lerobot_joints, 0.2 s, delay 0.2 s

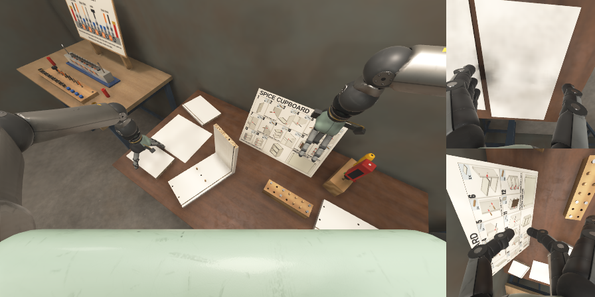R joints 122 60 -129 121 -69 -6 -7, 503 -346 284, 24 -8 -97, -86 44 -25, 21, tips 0 -20 145, 23 102 129, 0 19 147, -23 103 129. L joints 78 46 -115 72 -54 2 84, 553 389 36, 1 -1 -100, -83 56 -1, 126, tips 0 83 141, 23 -81 142, 0 -81 142, -23 -81 143. Torso joints 841. Base. Head 0 57. Camera 126 0 773, 54 0 -84, 0 -100 0
{"right_j1.pos": 122.5, "right_j2.pos": 60.3, "right_j3.pos": -129.2, "right_j4.pos": 120.5, "right_j5.pos": -69.3, "right_j6.pos": -6.2, "right_j7.pos": -7.3, "right_grip.pos": 17, "right_thumb_x.pos": 0.0, "right_thumb_y.pos": -20.1, "right_thumb_z.pos": 144.7, "right_index_x.pos": 23.0, "right_index_y.pos": 102.3, "right_index_z.pos": 129.4, "right_middle_x.pos": 0.0, "right_middle_y.pos": 18.5, "right_middle_z.pos": 146.6, "right_ring_x.pos": -23.0, "right_ring_y.pos": 102.6, "right_ring_z.pos": 129.2, "left_j1.pos": 77.9, "left_j2.pos": 46.0, "left_j3.pos": -115.3, "left_j4.pos": 71.8, "left_j5.pos": -54.1, "left_j6.pos": 1.8, "left_j7.pos": 84.1, "left_grip.pos": 100, "left_thumb_x.pos": 0.0, "left_thumb_y.pos": 82.7, "left_thumb_z.pos": 140.8, "left_index_x.pos": 23.0, "left_index_y.pos": -81.1, "left_index_z.pos": 142.4, "left_middle_x.pos": 0.0, "left_middle_y.pos": -81.5, "left_middle_z.pos": 142.3, "left_ring_x.pos": -23.0, "left_ring_y.pos": -80.7, "left_ring_z.pos": 142.8, "t1.pos": 840.6, "forward.pos": 0.0, "left.pos": 0.0, "turn_left.pos": 0.0, "pan.pos": 0.0, "tilt.pos": 57.3}

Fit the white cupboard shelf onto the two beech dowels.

{"right_j1.pos": 122.5, "right_j2.pos": 60.3, "right_j3.pos": -129.2, "right_j4.pos": 120.6, "right_j5.pos": -69.3, "right_j6.pos": -6.2, "right_j7.pos": -7.3, "right_grip.pos": 16, "right_thumb_x.pos": 0.0, "right_thumb_y.pos": -20.4, "right_thumb_z.pos": 144.8, "right_index_x.pos": 23.0, "right_index_y.pos": 102.7, "right_index_z.pos": 129.5, "right_middle_x.pos": 0.0, "right_middle_y.pos": 18.4, "right_middle_z.pos": 146.6, "right_ring_x.pos": -23.0, "right_ring_y.pos": 102.4, "right_ring_z.pos": 129.6, "left_j1.pos": 76.3, "left_j2.pos": 44.1, "left_j3.pos": -117.1, "left_j4.pos": 69.0, "left_j5.pos": -51.0, "left_j6.pos": 2.7, "left_j7.pos": 84.2, "left_grip.pos": 100, "left_thumb_x.pos": 0.0, "left_thumb_y.pos": 83.8, "left_thumb_z.pos": 140.8, "left_index_x.pos": 23.0, "left_index_y.pos": -81.4, "left_index_z.pos": 141.5, "left_middle_x.pos": 0.0, "left_middle_y.pos": -81.4, "left_middle_z.pos": 141.5, "left_ring_x.pos": -23.0, "left_ring_y.pos": -81.1, "left_ring_z.pos": 142.7, "t1.pos": 840.6, "forward.pos": 0.0, "left.pos": 0.1, "turn_left.pos": 0.0, "pan.pos": 0.1, "tilt.pos": 57.3}
